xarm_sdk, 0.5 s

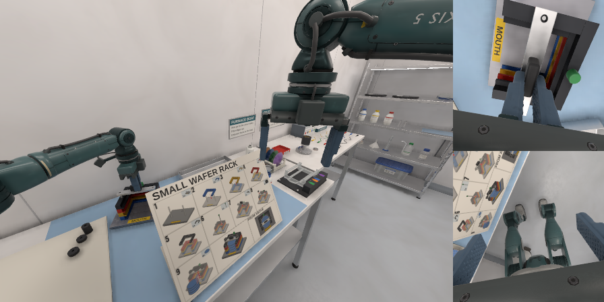R 413 -56 376, 0 0 -100, 0 -100 0, 110. L 512 466 132, 0 0 -100, 90 45 0, 11. Base. Camera 119 20 520, 88 19 -44, 21 -98 0
right.set_servo_cartesian([412.8, -55.8, 376.4, -180.0, 0.0, 0.0])
right.set_gripper_position(850)
left.set_servo_cartesian([512.4, 465.8, 132.2, -179.8, 0.1, 116.5])
left.set_gripper_position(87)
base.move(0.0, 0.0, 0.0)

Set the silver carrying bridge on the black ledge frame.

right.set_servo_cartesian([412.6, -56.0, 376.2, -180.0, 0.0, 0.0])
left.set_servo_cartesian([512.4, 466.0, 120.7, -179.8, 0.1, 117.0])
left.set_gripper_position(0)
base.move(0.0, 0.1, 0.0)
